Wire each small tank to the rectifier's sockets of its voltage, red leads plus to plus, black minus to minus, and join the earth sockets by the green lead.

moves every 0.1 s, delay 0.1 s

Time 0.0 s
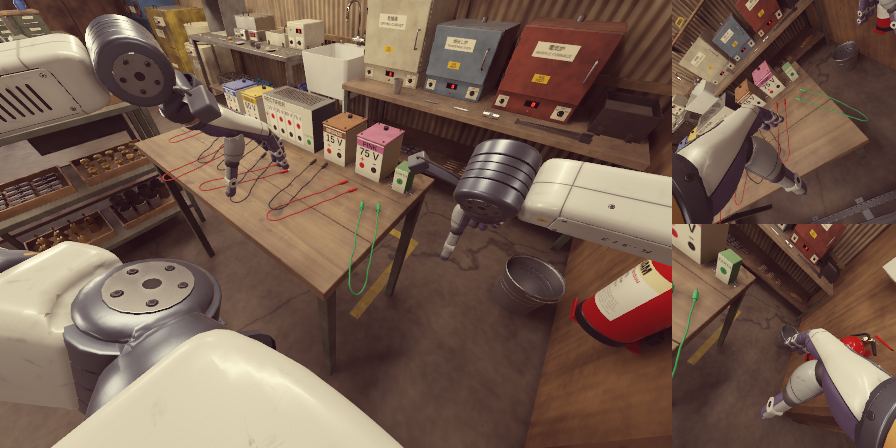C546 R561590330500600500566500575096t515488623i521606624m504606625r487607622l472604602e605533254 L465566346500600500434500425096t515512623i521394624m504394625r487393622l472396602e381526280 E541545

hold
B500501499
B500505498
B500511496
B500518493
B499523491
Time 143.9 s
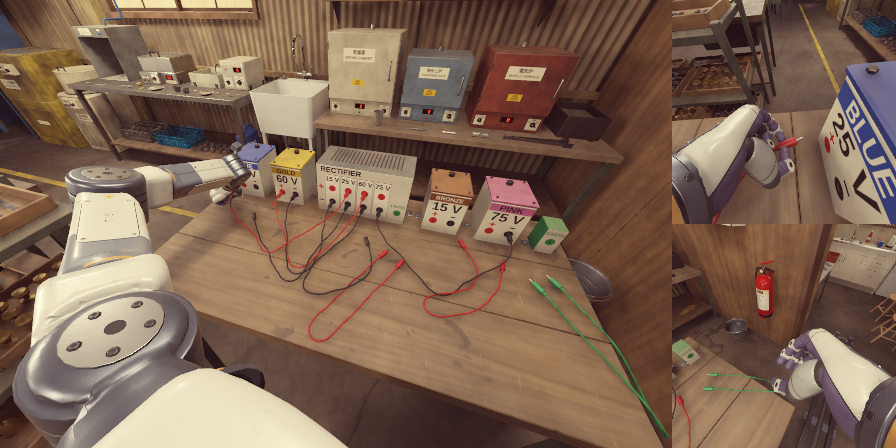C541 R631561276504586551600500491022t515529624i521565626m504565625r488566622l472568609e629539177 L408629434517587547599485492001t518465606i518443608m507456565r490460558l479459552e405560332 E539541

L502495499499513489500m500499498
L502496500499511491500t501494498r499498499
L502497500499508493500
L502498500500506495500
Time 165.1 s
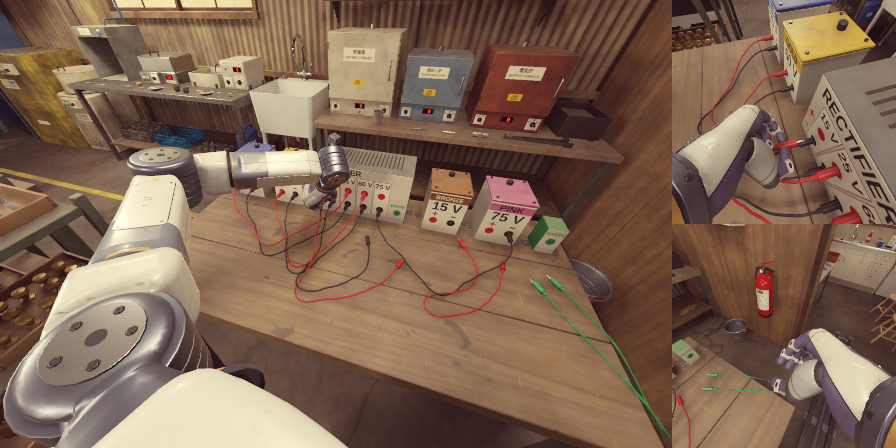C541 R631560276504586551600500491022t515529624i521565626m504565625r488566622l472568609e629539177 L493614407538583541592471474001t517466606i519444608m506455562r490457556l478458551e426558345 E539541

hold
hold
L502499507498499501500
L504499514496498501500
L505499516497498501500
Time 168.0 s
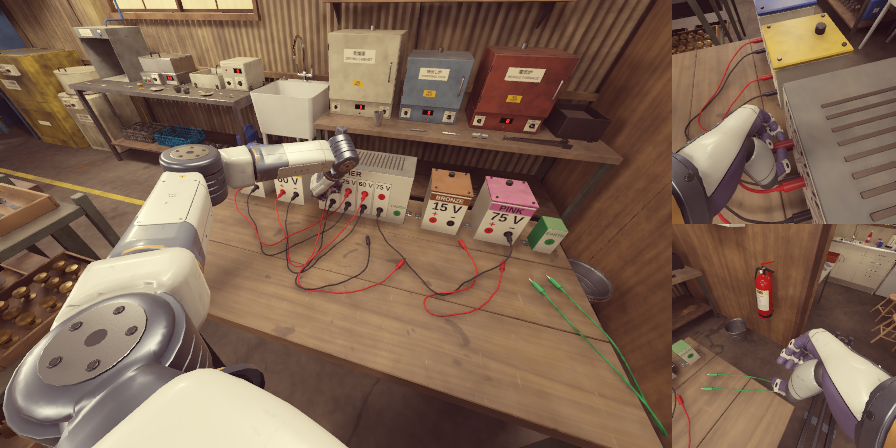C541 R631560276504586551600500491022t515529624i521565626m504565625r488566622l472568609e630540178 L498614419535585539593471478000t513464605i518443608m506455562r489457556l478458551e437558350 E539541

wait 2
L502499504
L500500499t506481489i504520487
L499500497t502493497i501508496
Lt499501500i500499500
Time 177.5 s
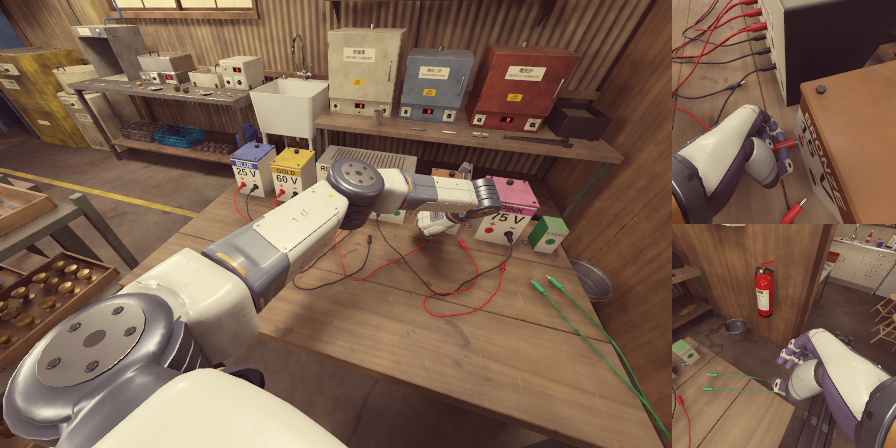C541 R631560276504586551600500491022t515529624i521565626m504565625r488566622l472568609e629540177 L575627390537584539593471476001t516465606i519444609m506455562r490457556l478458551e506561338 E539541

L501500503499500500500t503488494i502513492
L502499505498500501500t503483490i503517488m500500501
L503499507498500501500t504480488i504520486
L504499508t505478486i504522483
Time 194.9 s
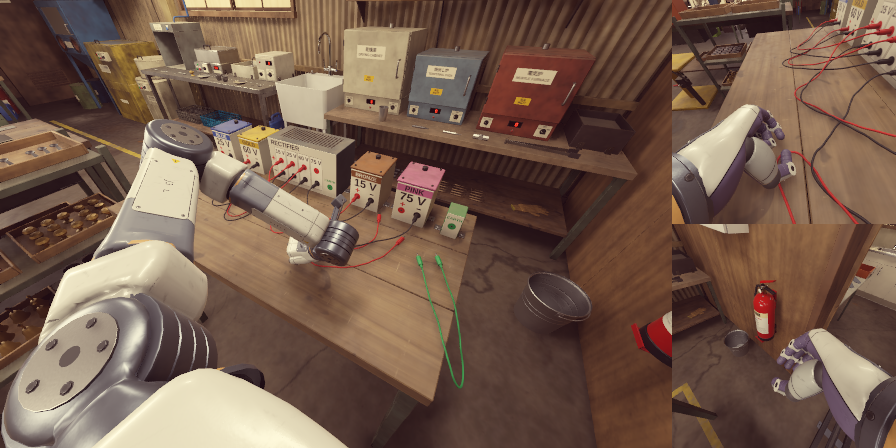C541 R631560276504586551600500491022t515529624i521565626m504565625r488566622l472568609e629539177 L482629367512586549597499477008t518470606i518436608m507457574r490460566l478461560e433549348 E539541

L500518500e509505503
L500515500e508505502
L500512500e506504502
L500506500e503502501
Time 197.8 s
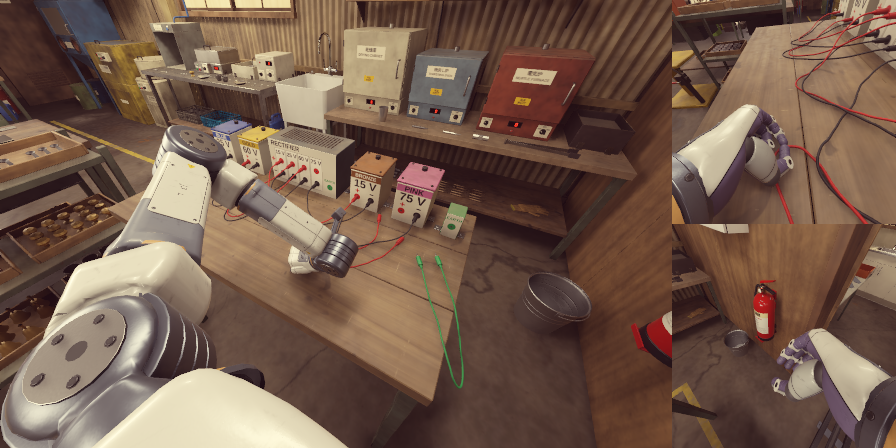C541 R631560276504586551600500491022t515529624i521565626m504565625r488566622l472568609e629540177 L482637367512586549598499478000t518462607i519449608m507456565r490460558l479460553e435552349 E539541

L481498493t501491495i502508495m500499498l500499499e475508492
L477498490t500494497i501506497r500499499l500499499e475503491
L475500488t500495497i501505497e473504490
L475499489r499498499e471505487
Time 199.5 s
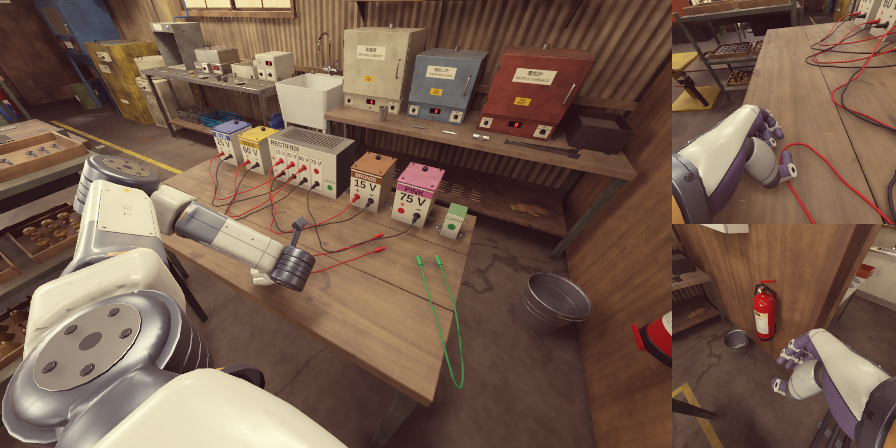C541 R631560276504586551600500491022t515529624i521565626m504565625r488566622l472568609e629540177 L461636358512586549598499478011t518472606i517435608m506457574r490459566l478461560e410558336 E539541

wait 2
L500499500
L500491500
L500483500
L500478500
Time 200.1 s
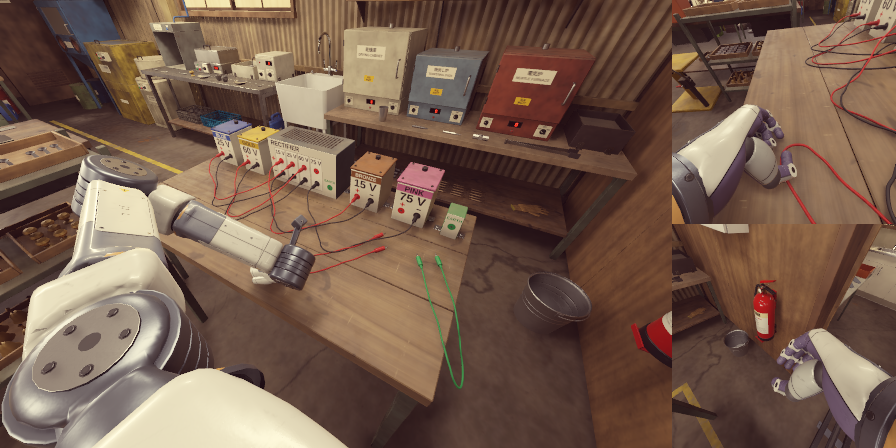C541 R631560276504586551600500491022t515529624i521565626m504565625r488566622l472568609e629540177 L461633358512586549598499478011t518472606i517435608m506457574r490459566l478461560e408557335 E539541

L500479500
L500486500
hold
hold
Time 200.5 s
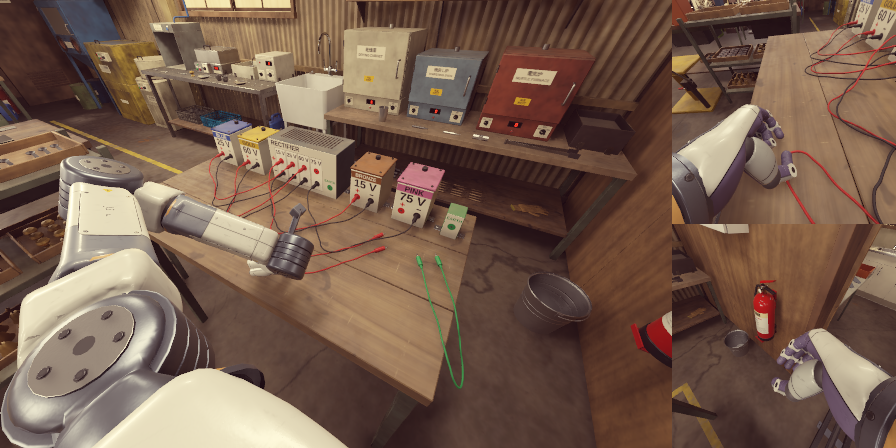C541 R631560276504586551600500491022t515529624i521565626m504565625r488566622l472568609e629540177 L461627358512586549598499478011t518472606i517435608m506457574r490459566l478461560e406556333 E539541

hold
hold
L500495497500503500500
L502491496500506500500
L512487499500510500500
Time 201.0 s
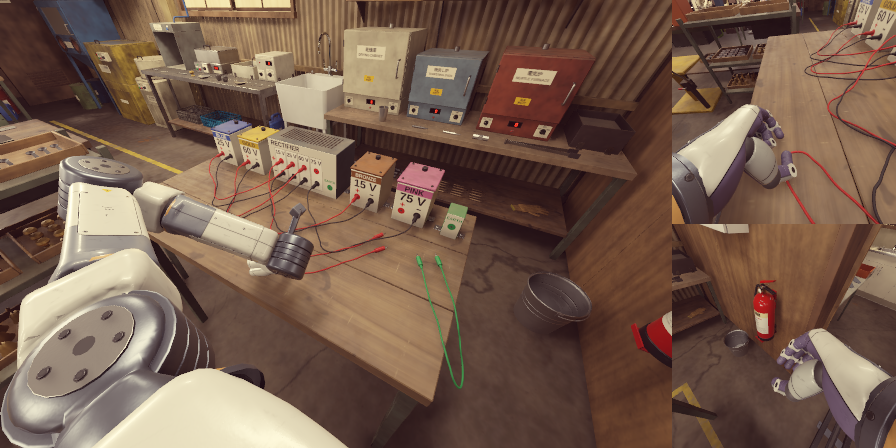C541 R631561276504586551600500491022t515529624i521565626m504565625r488566622l472568609e629540177 L461626358513586549597499475011t518472606i517435608m506457574r490459566l478461560e404556332 E539541

L524487505500514500500
L538491513500516500500
L547496520501515500500e531493524
L552500523501515500500e538493525
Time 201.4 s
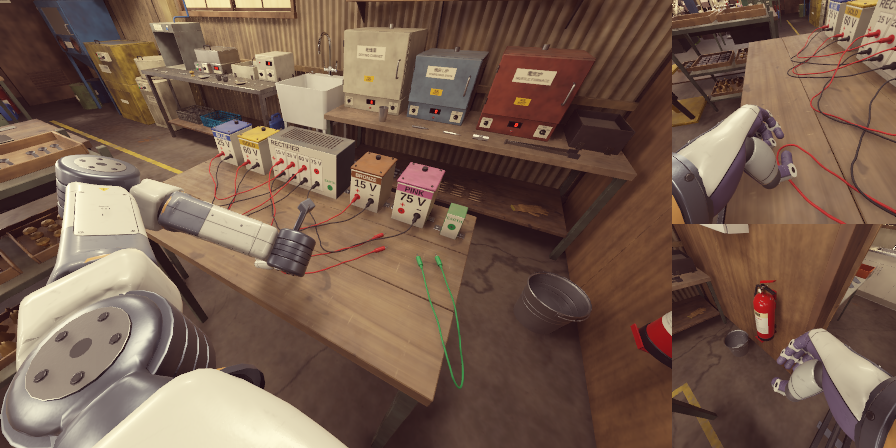C541 R631560276504586551600500491022t515529624i521565626m504565625r488566622l472568609e629540177 L472622361522586545591499458011t518472606i517435608m506457574r490459566l478461560e411555337 E539541

L553502525500516500500e538491523
L552502525500517500500
L552501525500517500500
L551503524500517500500
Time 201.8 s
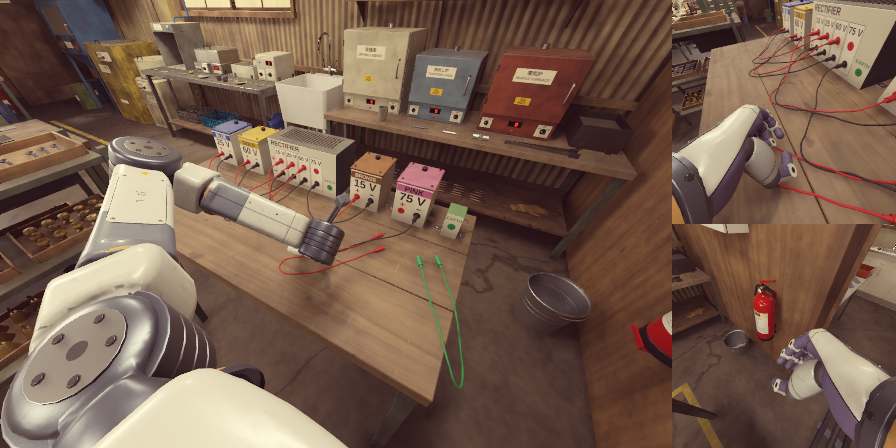C541 R631561276504586551600500491022t515529624i521565626m504565625r488566622l472568609e629540177 L493623370531586540580500439011t518472606i517435608m506457574r490459566l478461560e425552345 E539541

L552503524500517500500
L552503525500515500500
L551504524501514500500e533498510
L545506522501514499500e529498507
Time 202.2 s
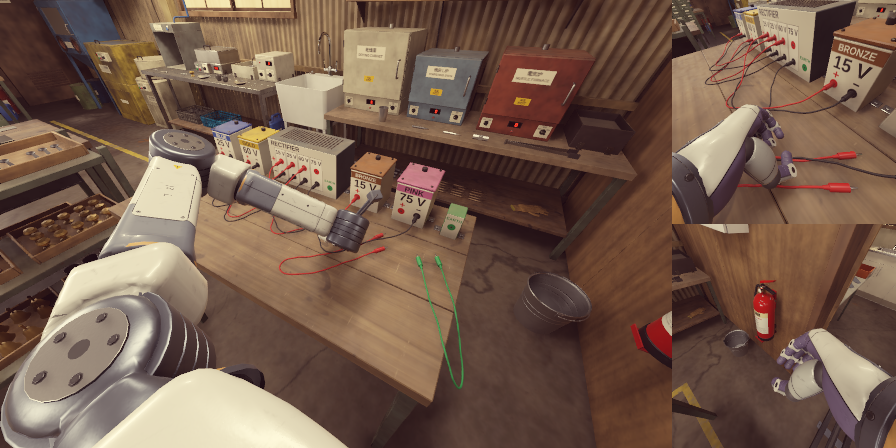C541 R631561276504586550600500491022t515529624i521565626m504565625r488566622l472568609e629540177 L514624380538587532565500424011t518472606i517435608m506457574r490459566l478461560e439552349 E539541

L538509519500515500500
L524509512500512500500
L510508505500509500500
L501506501
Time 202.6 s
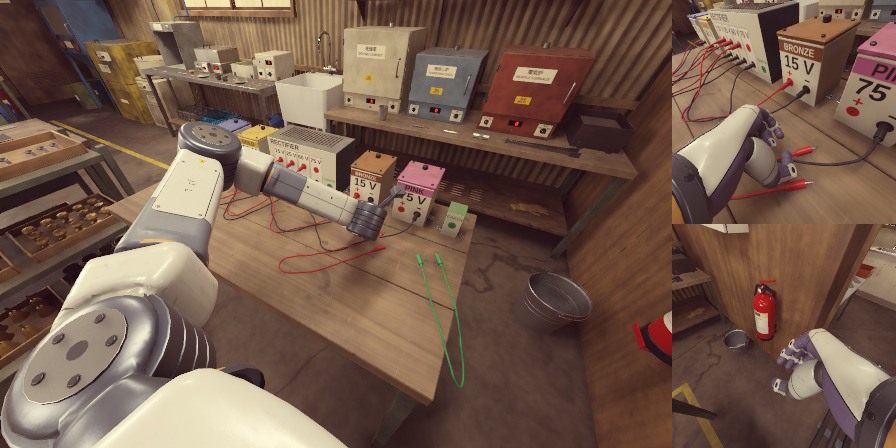C541 R631559276504586551600500491022t515529624i521565626m504565625r488566622l472568609e629539177 L528626385543587525550500413011t518472606i517435608m506457574r490459566l478461560e444551351 E539541

hold
hold
hold
hold
hold
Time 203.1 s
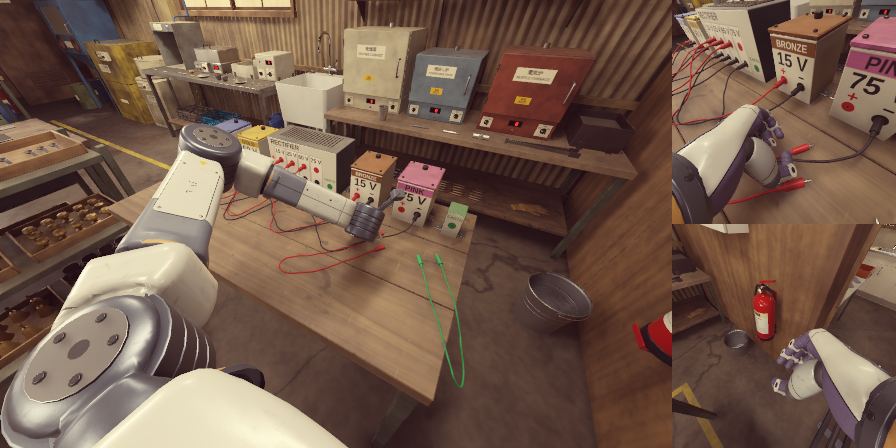C541 R631559276504586551600500491022t515529624i521565626m504565625r488566622l472568609e629539177 L528627386544586524548500412011t518472606i517435608m506457574r490459566l478461560e444551351 E539541

Re500496499 L505499503e506496502
L512499507
L521500510500501499500
L524504511
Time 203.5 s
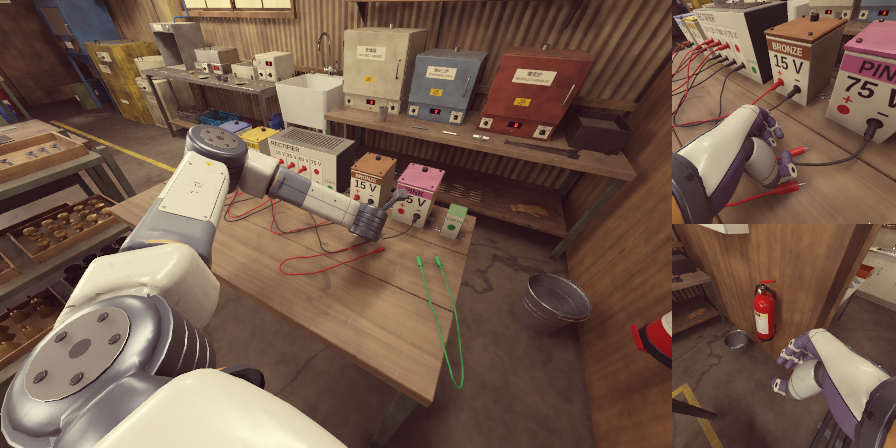C541 R631561276504586551600500491022t515529624i521565626m504565625r488566622l472568609e629540177 L532628388545586524547500412011t518472606i517435608m506457574r490459566l478461560e448552351 E539541

L518511508
L508518504
L499521499
L494517497
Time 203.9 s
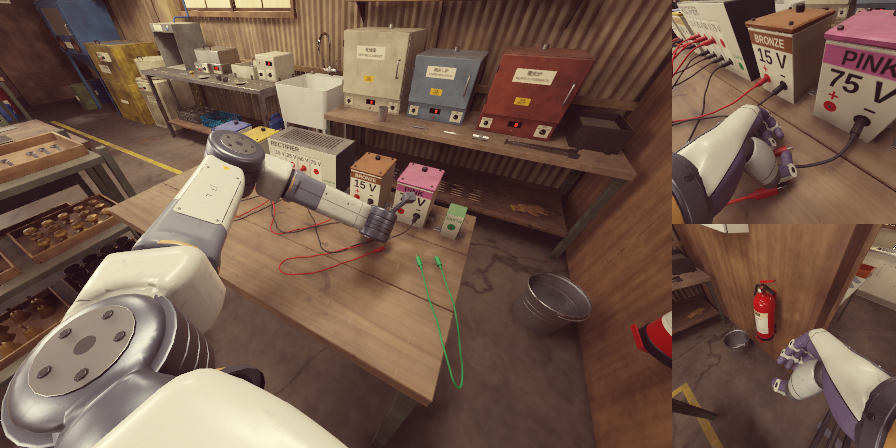C541 R631561276504586551600500491022t515529624i521565626m504565625r488566622l472568609e629540177 L537634390545586524547500412011t518472606i517435608m506457574r490459566l478461560e454555352 E539541

L491511495
L490506495t500495500i501505500
L492503496
L496502498i501505500
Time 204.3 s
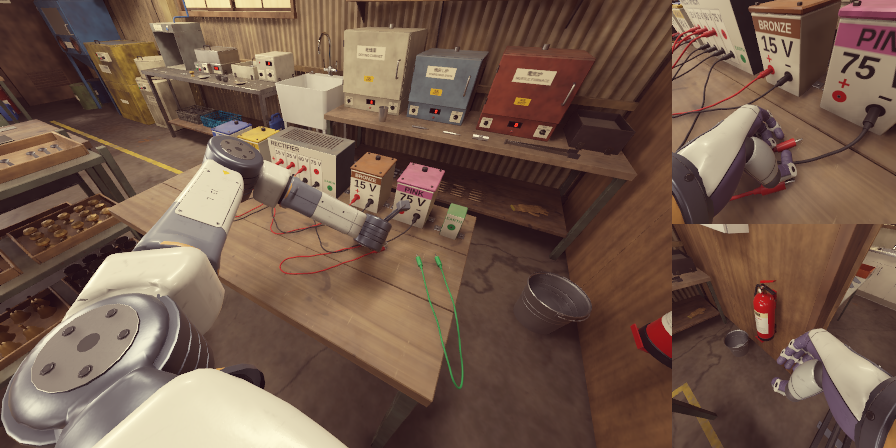C541 R631561276504586551600500491022t515529624i521565626m504565625r488566622l472568609e629540177 L533637388545586524547500412006t518469607i518438608m506457574r490459566l478461560e451557352 E539541

Lt499498500i500505500
Li500505500
Lt499498500i500505500
Lt499498498i500503498m500500499
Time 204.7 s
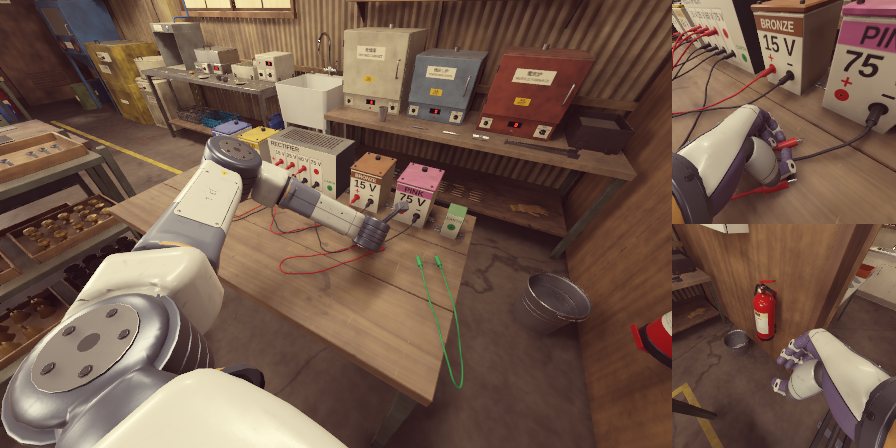C541 R631561276504586551600500491022t515529624i521565626m504565625r488566622l472568609e629540177 L533637388545586524547500412002t519467607i518443608m506457574r490459566l478461560e451557352 E539541

Lt500491495i502509495m500500497r500500498l501500498
Lt501485492i503514492r500500497l501500497
Lt501484492i503514492m500500497
Lm500500497r500500497l501500497
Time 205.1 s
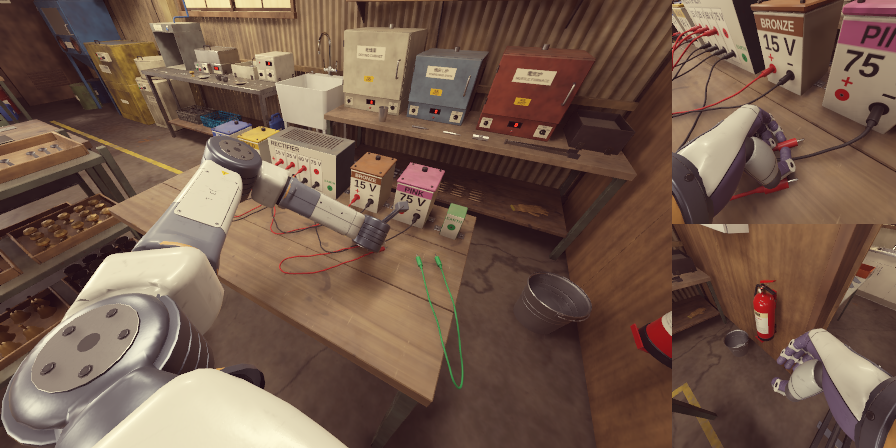C541 R631561276504586551600500491022t515529624i521565626m504565625r488566622l472568609e629540177 L533637388545586524547500412001t519466606i519444608m506457571r490459563l479461557e451557352 E539541

Li503515491m500500497r500500497
Lm500500497l500500498
Lm500500497r500500497l500500498
hold
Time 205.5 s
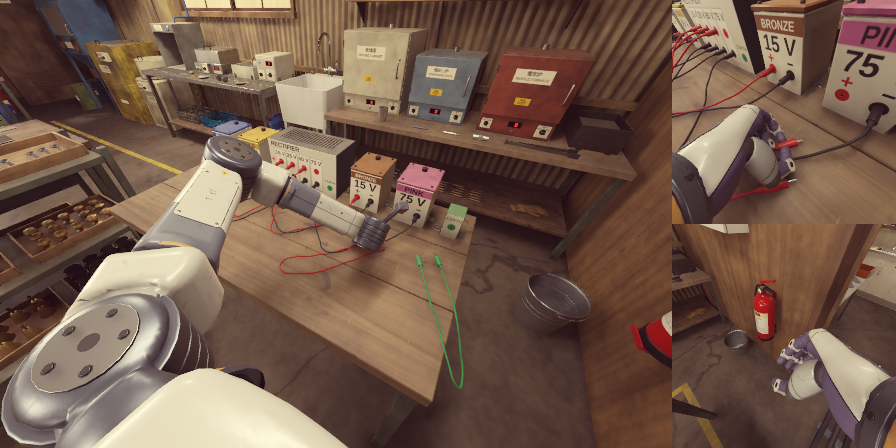C541 R631561276504586551600500491022t515529624i521565626m504565625r488566622l472568609e629540177 L533637388545586524547500412000t519466606i519444608m506457567r490460560l479461554e451557352 E539541

Lt501484491m500500497r500499497l500499498
L499497500
L496491498500499500500
L495483498499496499500m500499498r500499498l500499498
L497476499497492497500e496487499
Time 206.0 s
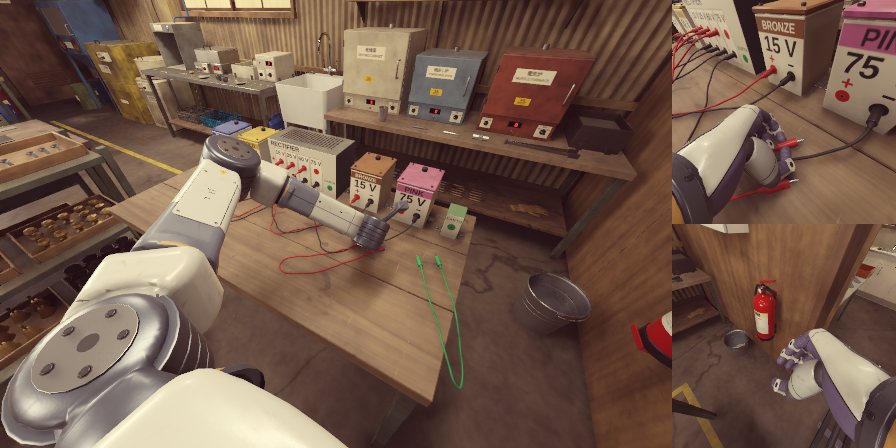C541 R631561276504586551600500491022t515529624i521565626m504565625r488566622l472568609e629540177 L532635387545586524548499412000t519466606i519444608m506457564r490459557l478460553e449555351 E539541

L503475501495489496500
L509482503494486495500m500499499r499498499l500499500
L514489507494484494500
L518493510494483494500
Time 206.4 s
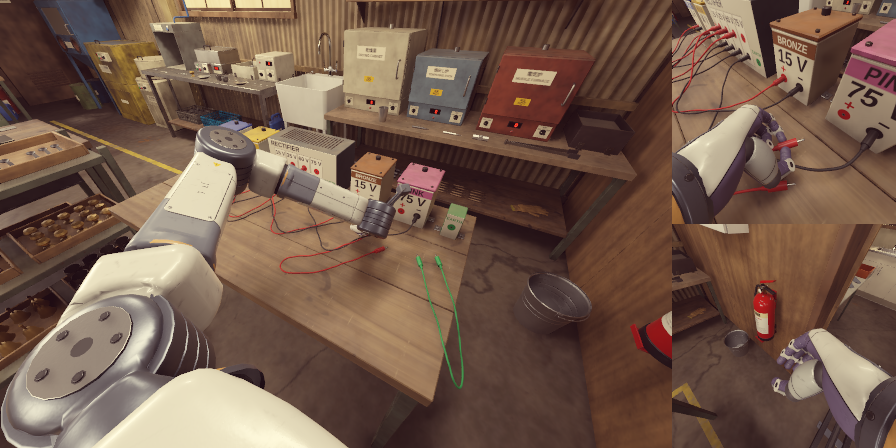C541 R631561276504586551600500491022t515529624i521565626m504565625r488566622l472568609e629540177 L534627388546585526561491421001t518466606i519444608m506455563r490457556l478458551e453552352 E539541

L521495511494483494500
L523497512493483494500
L522499511494483494500
L517501508494484495500
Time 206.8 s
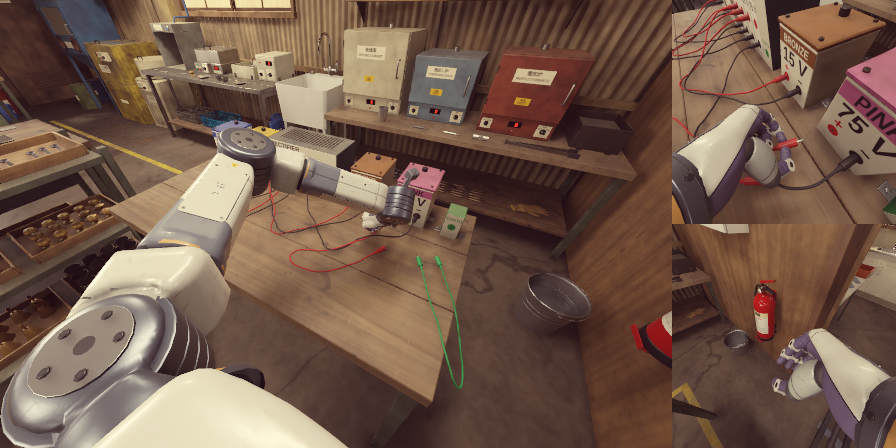C541 R631561276504586551600500491022t515529624i521565626m504565625r488566622l472568609e629540177 L542625393547584529576478439001t518466606i519444608m506455562r489457556l478458551e464554352 E539541

L512504505495487496500
L507506503497491497500
L503506502498495498500
L501504501499497499500
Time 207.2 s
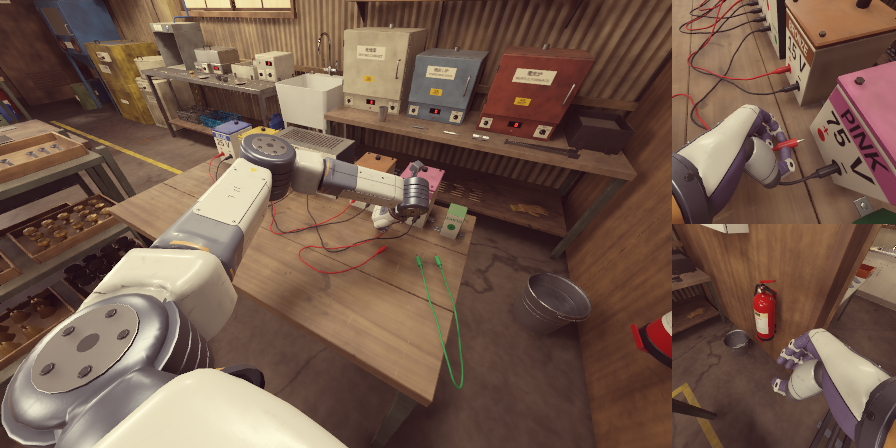C541 R631561276504586551600500491022t515529624i521565626m504565625r488566622l472568609e629540177 L546627395546583532584471454001t518466606i519444608m506455562r489457556l478458551e470556352 E539541

hold
hold
hold
hold
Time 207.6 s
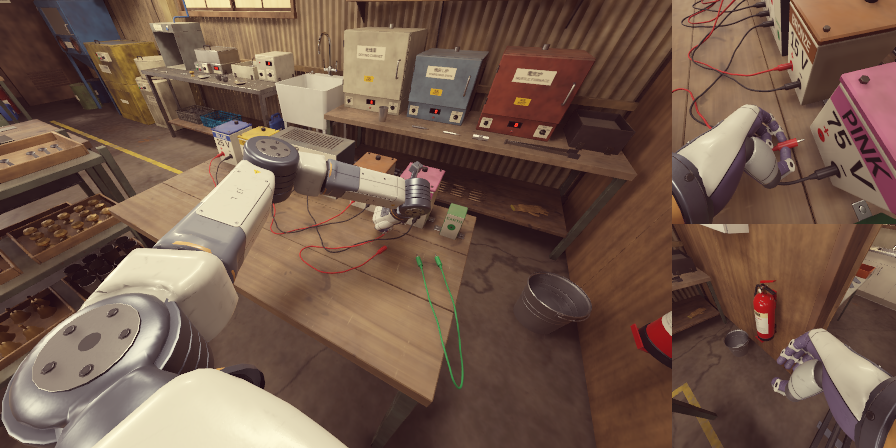C541 R631561276504586551600500491022t515529624i521565626m504565625r488566622l472568609e629540177 L546627395546583532584471455001t518466606i519444608m506455562r489457556l478458551e470556352 E539541

L503500506497500501500
L507500511495501503500
L509500514
L508500512498500501500
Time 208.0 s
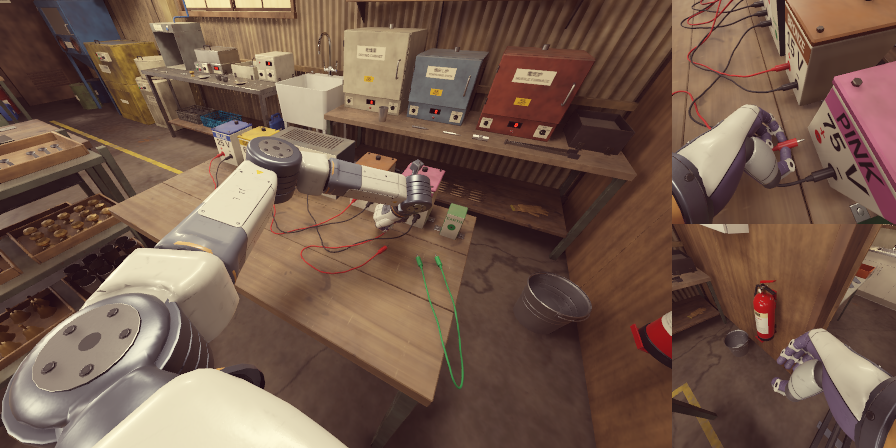C541 R631561276504586551600500491022t515529624i521565626m504565625r488566622l472568609e629540177 L548628397544585528585471456001t518466606i519444608m506455562r489457556l478458551e474557351 E539541

L506500510
L504499508
L503500506
L502500504
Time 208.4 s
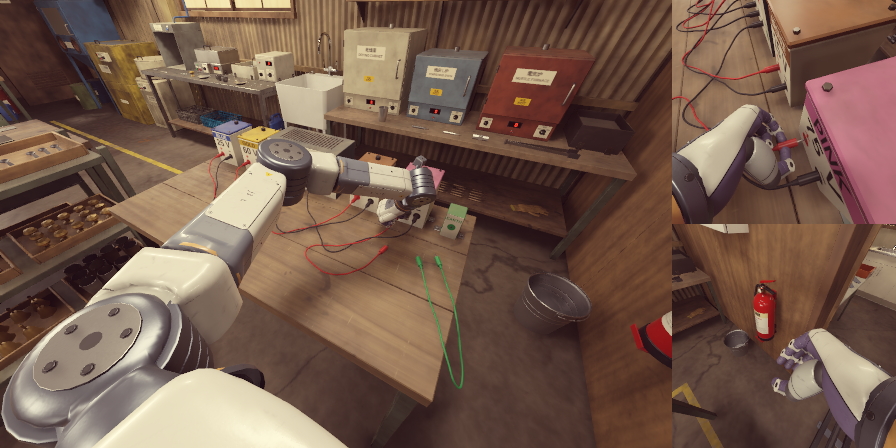C541 R631561276504586551600500491022t515529624i521565626m504565625r488566622l472568609e629540177 L550628401544586527585470457001t518466606i519444608m506455562r489457556l478458551e477557350 E539541

L502500502
L501500502
L501500502
L501500502
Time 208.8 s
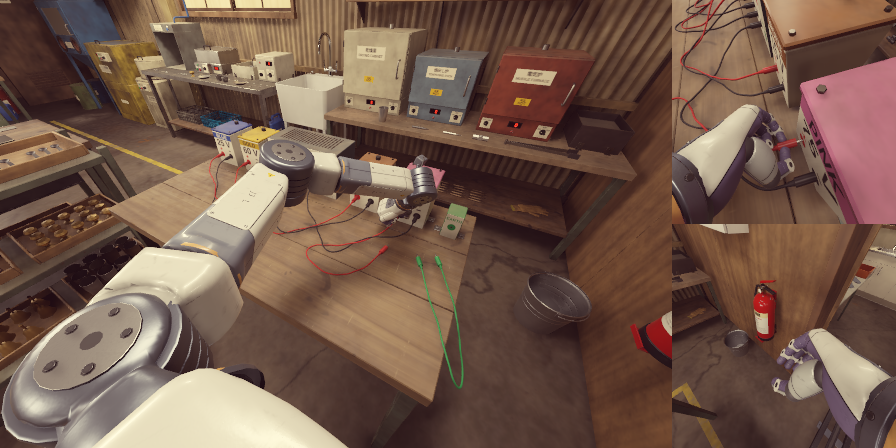C541 R631561276504586551600500491022t515529624i521565626m504565625r488566622l472568609e629540177 L551628402544586527585470457001t517465606i519444608m506455562r489457556l478458551e477558351 E539541

hold
hold
L503499503499500501500t503478486i504521485m500500501
L504499505498500502500t504475483i505524482
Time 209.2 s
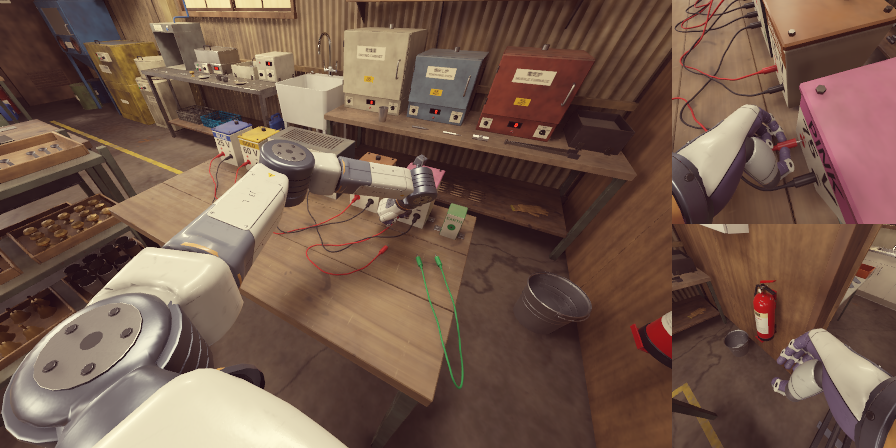C541 R631561276504586551600500491022t515529624i521565626m504565625r488566622l472568609e629540177 L551628402544586527585470457001t517465606i519444608m506455562r489457556l478458551e478558350 E539541

L506498507498500501500t504474482i505524481
L507499508
L507499509
L508499510
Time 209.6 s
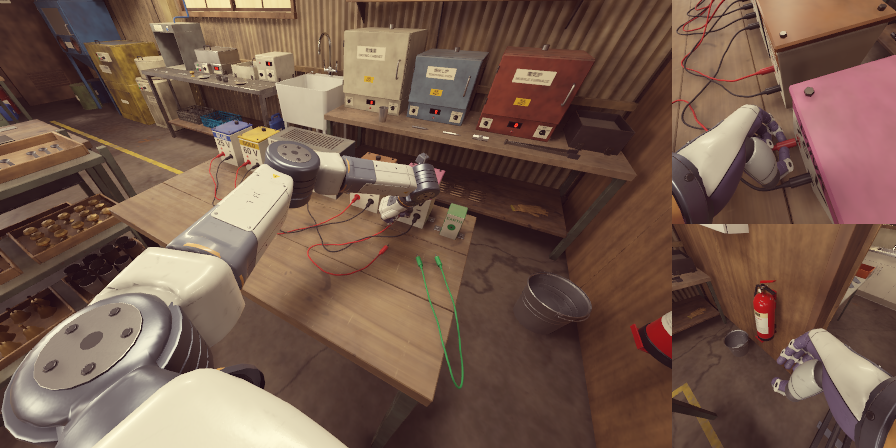C541 R631561276504586551600500491022t515529624i521565626m504565625r488566622l472568609e630540178 L552627404542587525586471458000t516464606i518443609m506455563r489457556l478458551e481558350 E539541

L508499511
L508499509
L507498510
L507499510
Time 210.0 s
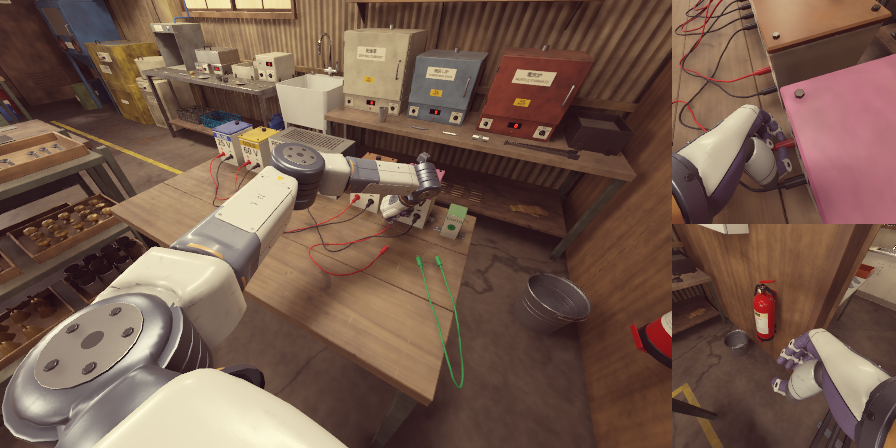C541 R631560276505586551600500491022t515529624i521565626m504565625r488566622l472568609e630540178 L553628406542587526586471458000t514463605i518443609m506455563r489457556l478458551e483559350 E539541

hold
hold
hold
L502499503
L499500499t506482489i505521486
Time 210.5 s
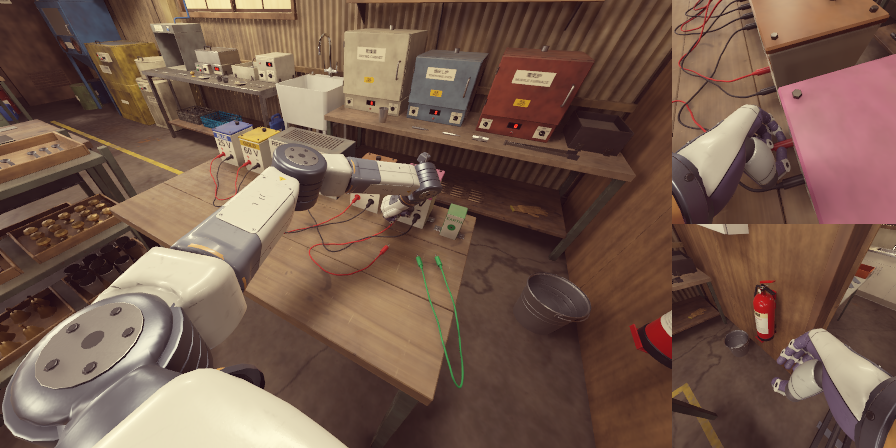C541 R631560276505586551600500491022t515529624i521565626m504565625r488566622l472568609e630540178 L553627406542587526586471458000t513463605i518442609m506455563r489457556l478458551e483559350 E539541

L499500497t502493497i502508496
L499500497t499501499i500499500
Lt498503500i499497500
L500499498t499505500i499495500
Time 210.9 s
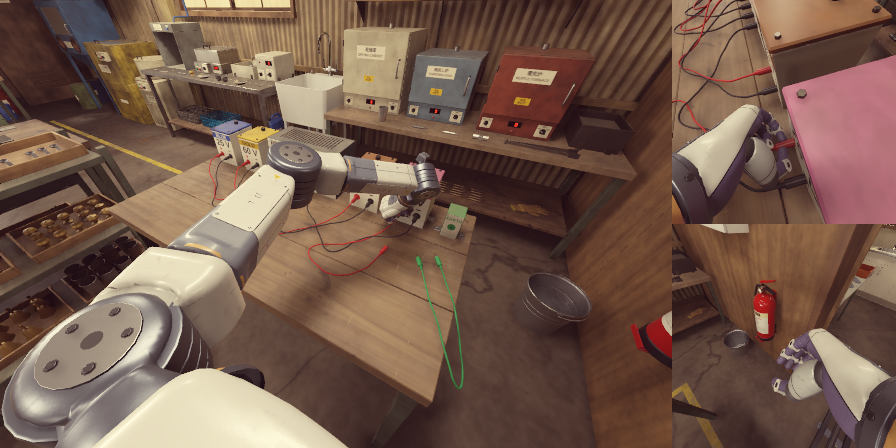C541 R631561276504586551600500491022t515529624i521565626m504565625r488566622l472568609e629540177 L552627404543587526585470457002t514465606i519441609m506455563r489457556l478458551e480558349 E539541

L497494497500500501500t501509502i499491499m500501505r500502504l501502503
L495488493501498502500t503505501i499492498m500500506l500501503
L496483483502495503500t503502500i499497499m500500506r500502507l500501504
L502483471503491505500m500500505r500500504
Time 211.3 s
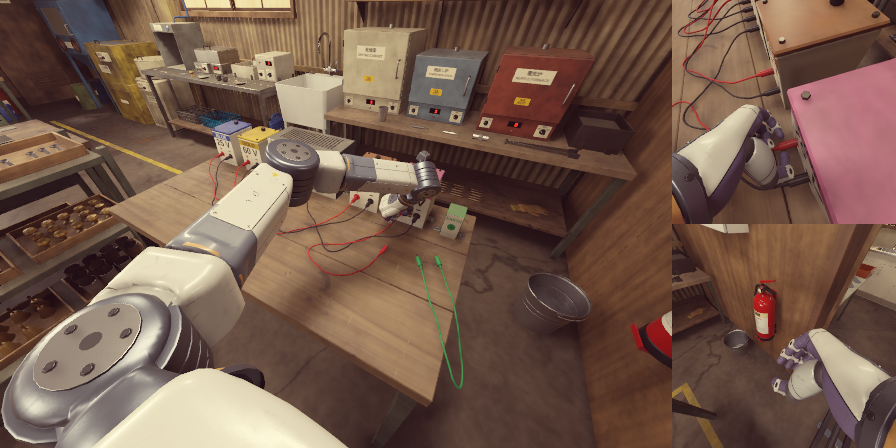C541 R631561276504586551600500491022t515529624i521565626m504565625r488566622l472568609e629540177 L551624402541587527587472459013t515472607i517432608m506455568r490459559l478459554e479556350 E539541

L511491460504489507500t501500500i500502500m500501504r500500504l501502504
L520501453504488508500t501500500m500501504
L526509451505487507500r500500502l501501503
L528513452505487507500r500500502
